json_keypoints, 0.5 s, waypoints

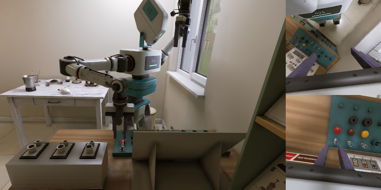R 285 -486 106, 0 0 -100, 77 64 0, 36. L 320 40 546, 0 0 -100, 0 100 0, 128. Base. Camera 720 -933 539, -54 78 -33, 81 59 5
{"right": {"points": [284.7, -485.9, 226.5, 263.2, -504.2, 106.5, 306.1, -468.5, 106.4]}, "left": {"points": [319.9, 39.8, 666.0, 319.7, 113.8, 545.9, 319.9, -34.2, 546.0]}, "base": [0.0, 0.0, 0.000]}

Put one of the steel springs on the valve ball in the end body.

{"right": {"points": [283.5, -471.0, 209.0, 262.7, -488.8, 88.9, 305.3, -452.8, 89.1]}, "left": {"points": [319.8, 40.0, 665.7, 319.6, 114.0, 545.7, 319.8, -34.0, 545.6]}, "base": [-0.3, 0.0, 0.000]}
